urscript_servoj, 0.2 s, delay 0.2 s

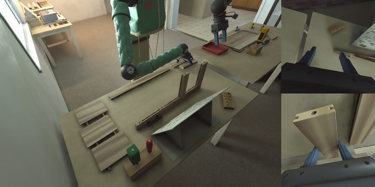R joints 43 25 -85 118 43 -63 0, 460 175 51, 3 53 -85, -100 2 -2, 55. L joints 109 41 -116 122 71 -68 -93, 711 119 354, 39 -1 -92, 2 -100 1, 71. Torso joints 829. Base. Camera 1168 -803 782, -62 37 -69, 57 82 -7
servoj([0.7478, 0.4327, -1.4920, 2.0585, 0.7524, -1.0971, 0.0035]) # right
rq_move(128) # right
servoj([1.8971, 0.7193, -2.0206, 2.1328, 1.2340, -1.1809, -1.6265]) # left
rq_move(91) # left
set_torso([0.829])
set_base([0.000, 0.000, 0.0000])

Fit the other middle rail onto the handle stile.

servoj([0.8593, 0.5353, -1.5478, 2.1545, 0.7129, -1.1727, -0.1337]) # right
rq_move(152) # right
servoj([1.8963, 0.7192, -2.0211, 2.1329, 1.2328, -1.1805, -1.6259]) # left
set_base([0.000, 0.000, -0.0002])
